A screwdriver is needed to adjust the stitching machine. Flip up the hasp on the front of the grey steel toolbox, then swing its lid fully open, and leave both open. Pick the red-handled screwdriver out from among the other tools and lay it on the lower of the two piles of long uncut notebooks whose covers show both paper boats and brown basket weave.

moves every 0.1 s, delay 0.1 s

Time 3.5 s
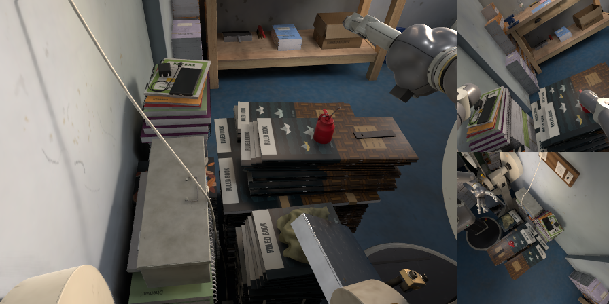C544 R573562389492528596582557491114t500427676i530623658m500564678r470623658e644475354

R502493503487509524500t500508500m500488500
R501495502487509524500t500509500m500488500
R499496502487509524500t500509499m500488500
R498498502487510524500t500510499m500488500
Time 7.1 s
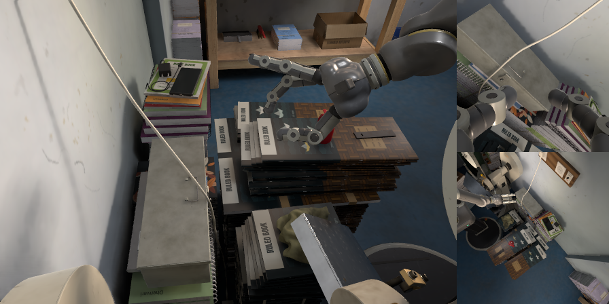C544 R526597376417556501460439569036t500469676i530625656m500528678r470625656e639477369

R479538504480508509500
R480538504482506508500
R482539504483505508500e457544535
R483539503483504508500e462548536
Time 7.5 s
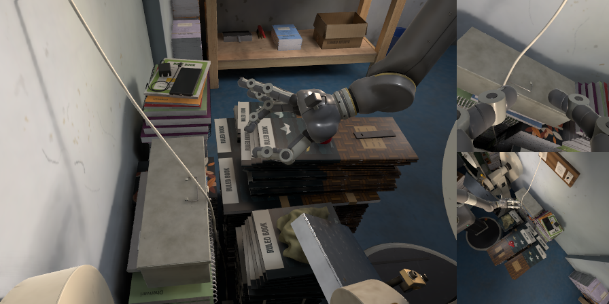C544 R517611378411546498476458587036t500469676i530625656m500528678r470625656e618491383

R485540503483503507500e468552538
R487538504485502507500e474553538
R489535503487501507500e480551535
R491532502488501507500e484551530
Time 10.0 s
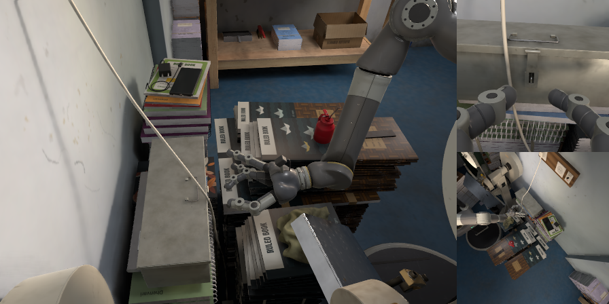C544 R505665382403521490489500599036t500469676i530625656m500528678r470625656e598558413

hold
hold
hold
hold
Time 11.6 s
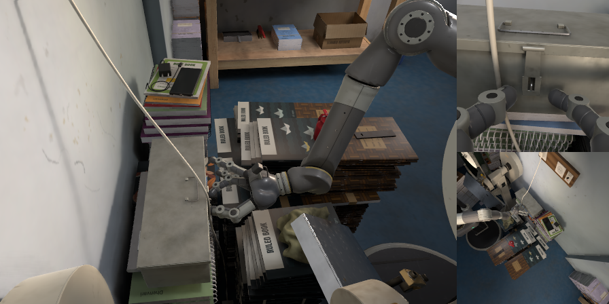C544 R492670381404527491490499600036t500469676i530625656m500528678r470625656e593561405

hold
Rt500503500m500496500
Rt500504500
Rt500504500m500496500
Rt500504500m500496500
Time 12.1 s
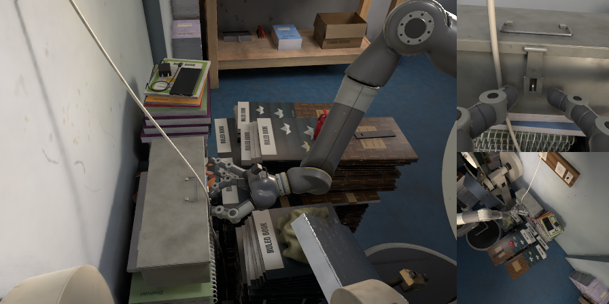C544 R492670380404527491490500600031t500471675i530625656m500526678r470625656e593561405

R499499500500501500500t500504500m500496500
Rt500504500m500496500
Rt500504500m500496500
R499500501t500504500m500496500
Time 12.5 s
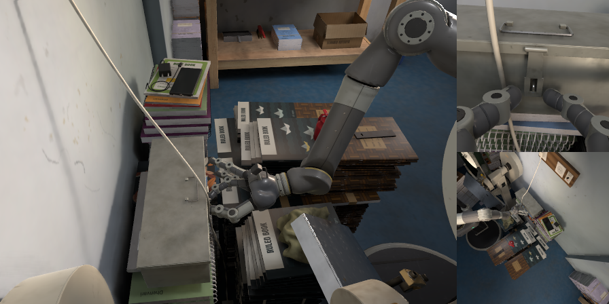C544 R492670380404528491491500600024t500475675i530625656m500522678r470625656e593560405

Rt500504500m500496500
Rt500504500m500496500
Rt500504500m500495500
Rt500504500m500501500
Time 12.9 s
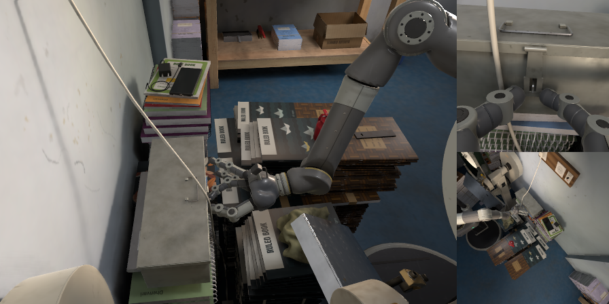C544 R492670380404528491491500600016t500478675i530625656m500518678r470625656e593561405

Rt500499501m500499500
Rt500504499i500497502m500491497r500497502
Ri500494505r500494505
Ri500493506r500493506
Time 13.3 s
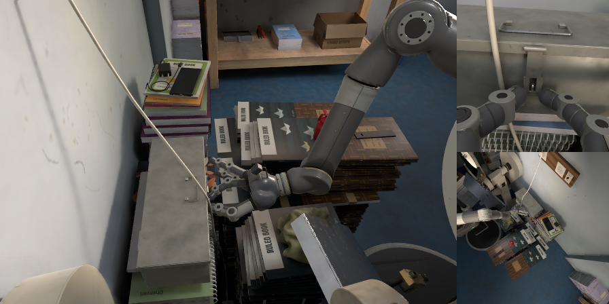C544 R492670380404528491491500600012t500481676i530624657m500516678r470624657e593561405

Rt500504499
Ri500494504m500494498r500494504
Rt500505498i500494504m500494498r500494504
Ri500494504m500493497r500494504
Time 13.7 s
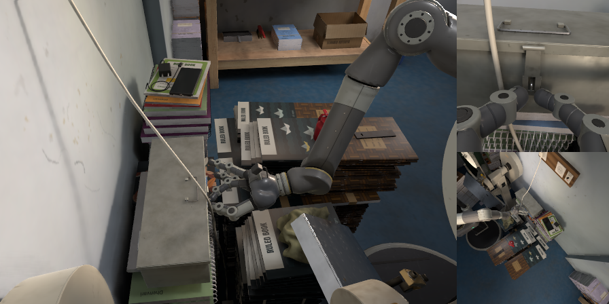C544 R492670381404528492491500600005t500483675i530617663m500511676r470617663e593561405

Rt500505498i500496503m500492497r500496503
R499499499t500504499i500495503m500491497r500495503
R501499499t500504499i500495504m500490496r500494504
R503498499500500499500t500504499i500494504m500489496r500494504
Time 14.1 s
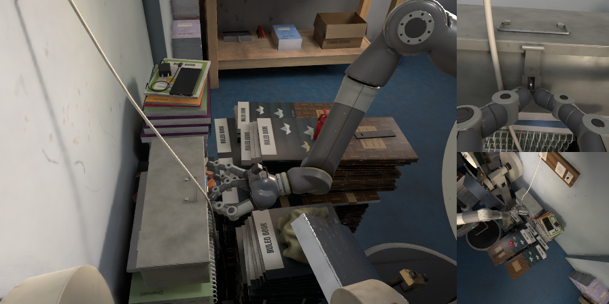C544 R492670381404528492491500600002t500486674i530611667m500511676r470611667e593561405

R505498499500500497500t500505498i500494504m500488495r500495503
R507498499500499497500t500505498i500495503m500487494r500495503
R509497499500499497500t500506497i500495503m500486493r500495503
R511496499501500496500t500507497i500495502m500485493r500495503
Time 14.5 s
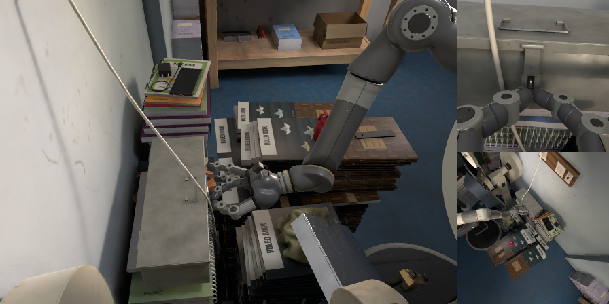C544 R494670381405531492491500600000t500487674i530604672m500510677r470604671e594558405

R511494499501500495500i500496502m500484492r500495503
R511493499500500494500i500495502r500495502
R511491500500499494500i500496502r500496502
R512490499501499494500r500497501
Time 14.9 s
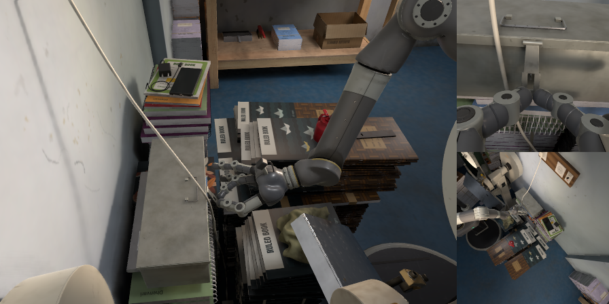C544 R498668382408538492492500600000t500487674i530599674m500510676r470598675e596550403

R511489499501500495500i500498501e508477489
R509488499500500495500e508477489
R508487499500499494500
R507487499500499495500
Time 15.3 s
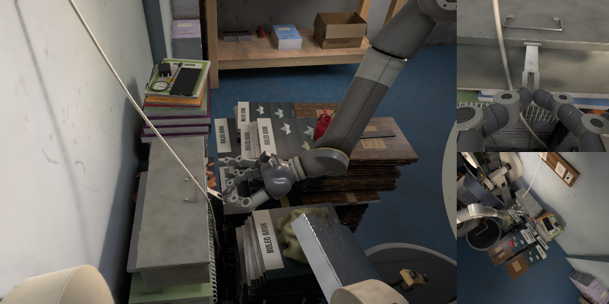C544 R503664382412546493492500600000t500487674i530596676m500510677r470595676e600541399

R505489499500500496500
R503492499501500497500
R502495498
hold
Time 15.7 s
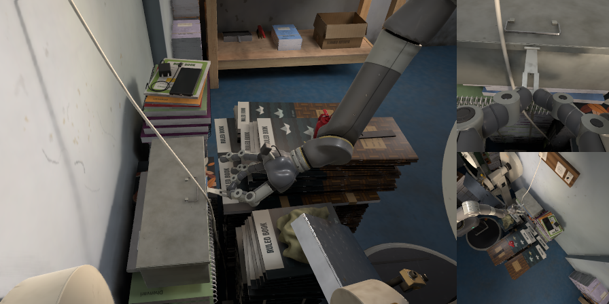C544 R505660382415552493491499600000t500487674i530595676m500510677r470595676e603533396

hold
Ri500499500m500490495
Rt500499501m500493497r500499500
Rt500473510i500498501m500517507r500498501
R500500499t500445510i500497502m500555508r500497502
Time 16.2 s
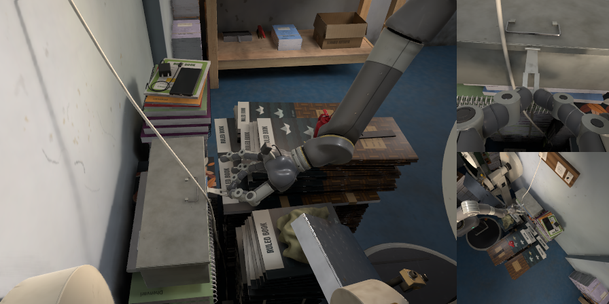C544 R506659382415552493491499600001t500487674i530594676m500511677r470594676e604533396

Rt500433503i500496502m500571503r500497502
Rt500448496m500558495
Rt500466492m500531493
Rt500481494m500516495r500499500
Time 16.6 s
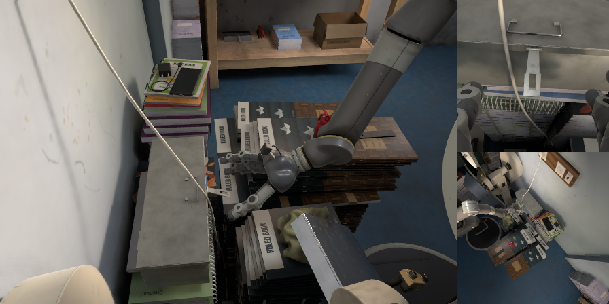C544 R505659382415552493491499600135t500422681i530591678m500580682r470591678e604533396

Rt500489496
Rt500492497
R499504507499500501500t500496498
R498509516499500504500t500499499
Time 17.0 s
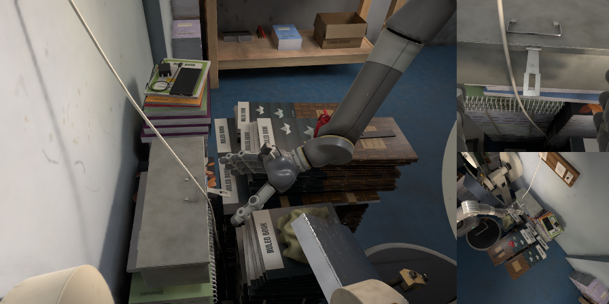C544 R505659382415552492491499600152t500407676i530591678m500590678r470590678e604533396

R498515525499500507500
R497518531499500509500e497532530
R494515531499500509500
R493510527499500507500
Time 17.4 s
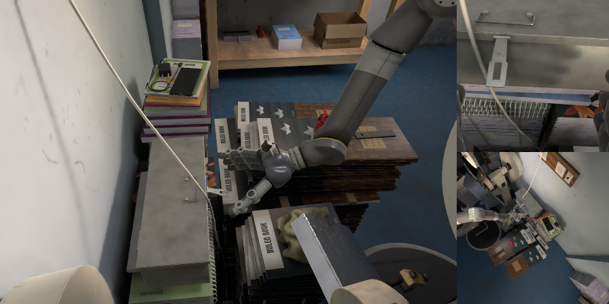C544 R504665392411544492491500600152t500408676i530591678m500591678r470590678e603543406

R491504524500500506500
R490498522500500505500
R492489515499500503500
R496480507500500502500e505488498
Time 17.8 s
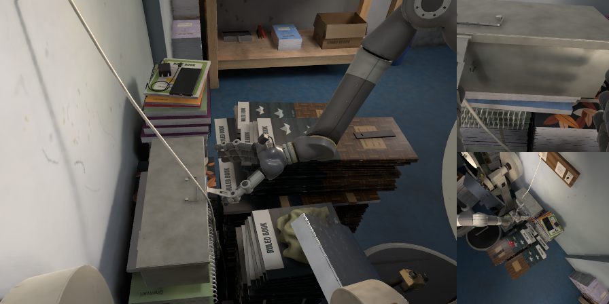C544 R499667404407535492491500600152t500408676i530591678m500591678r470590678e604552415

R498476501e505482493
R499477499e507481494
R500478500e508483495
R499477500499500501500e507484495
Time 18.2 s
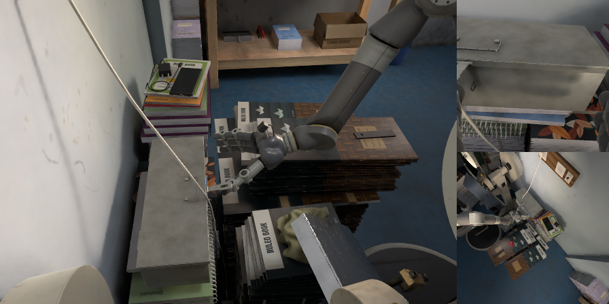C544 R499657405406534492491499600152t500407676i530591678m500591678r470590678e606545413

R498475500499500501500
R496473500499501501500
R493467499499501502500t500499500
R489461499
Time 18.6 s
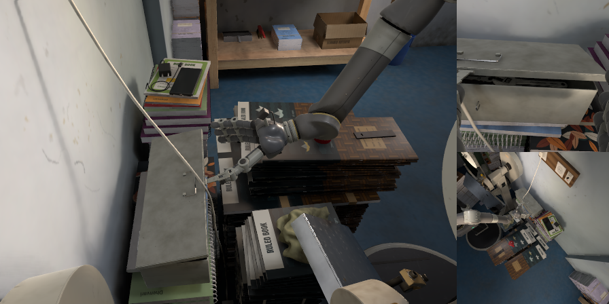C544 R498647405406533492491500600152t500408676i530591678m500591678r470590678e610537411

R485459498500500502500e509478486
R482460498500500502500e507482485
R478463498499501502500e505486487
R475465497499501502500t500501500e502490489
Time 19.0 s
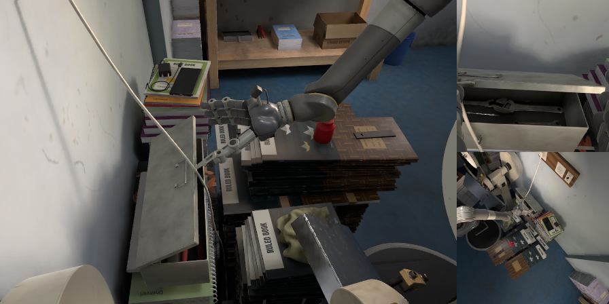C544 R491630404405530492492499600152t500406676i530591678m500591678r470590678e614528405

R471467497499501502500e498495491
R468471497499501502500t500501501e495499492
R465474497500501502500t500501501e491503492
R464477496500501502500e488507493
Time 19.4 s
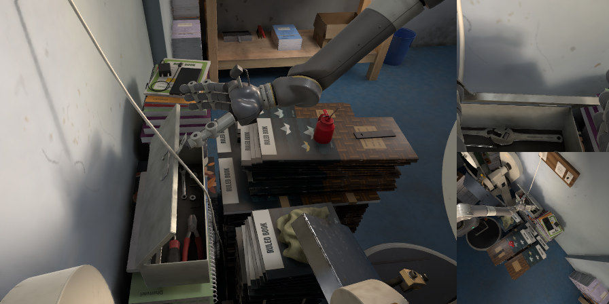C544 R476614403404527493492500600152t500406676i530591678m500591678r470590678e614526401

R463481496499501502500t500502501e485511493
R463485497499501502500
R467489497500501502500t500502500
R473493497500501502500
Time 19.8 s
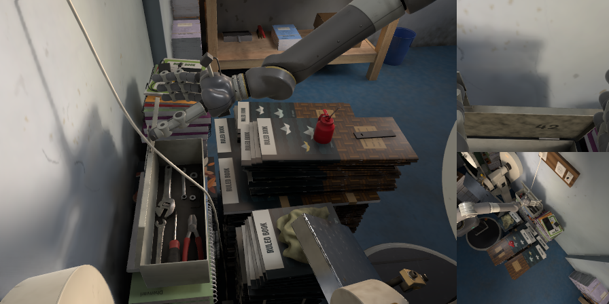C544 R460606401403524493493500600152t500407676i530591678m500591678r470590678e608530399

R475496497500501502500
R475498498
R475500497500501501500
R475500498500501502500e484518492
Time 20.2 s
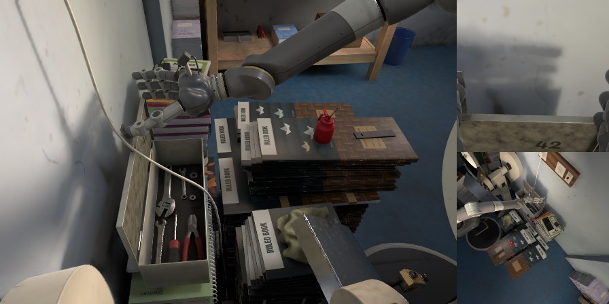C544 R448605400403522494493500600152t500408676i530591678m500591678r470590678e601538398

R478501498
R481502498500501501500
R485502499t500499500
R489502498500501501500
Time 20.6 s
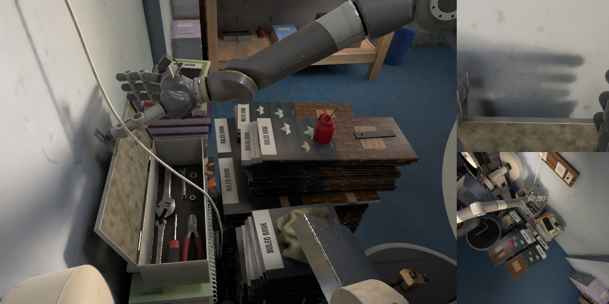C544 R439605399402521494494500600152t500408676i530591678m500591678r470590678e595546396

R491502499
R490502499
R490502499500500501500
R491503499
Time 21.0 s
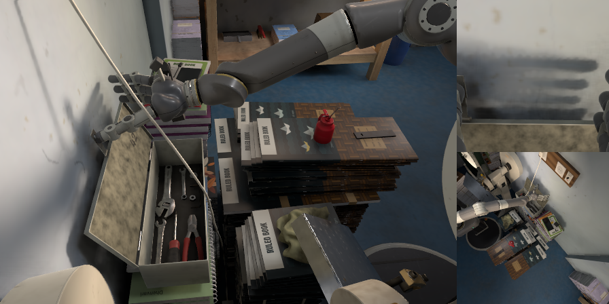C544 R434606398402520495495500600152t500407676i530591678m500591678r470590678e592551395

R494501500500501501500
hold
hold
hold
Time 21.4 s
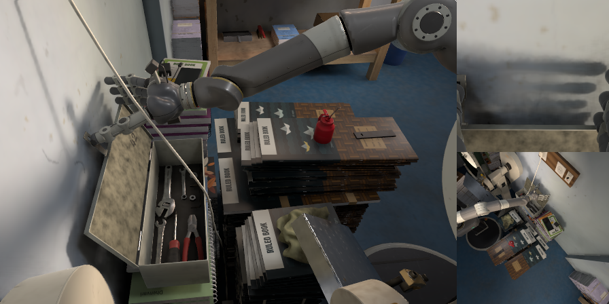C544 R432607398402519495495500600152t500407676i530591678m500591678r470590678e590554394

hold
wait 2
R509501501500500498500t500506500i500494500m500494500r500494500
R521502502500501495500t500512500i500488500m500488500r500488500
R534502505500503491500t500512500i500489500m500489500r500488500
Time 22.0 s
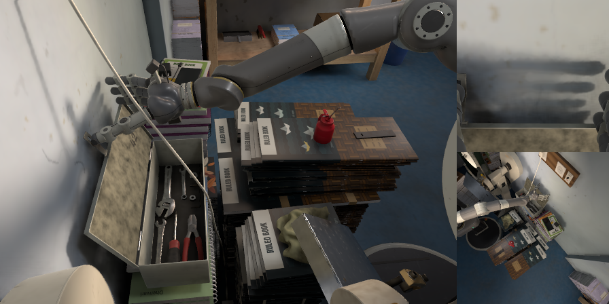C544 R433607398402520496496500600152t500409676i530589678m500589679r470589678e591552394

R542504506500503488500t500510499i500489499m500490499r500489499e523457493
R548505506500503487500t500508500i500489500m500490500r500489500
R551506506500504486500t500506500i500496500m500496500r500496500
R553506505500504485500t500506500i500496500m500496500r500496500
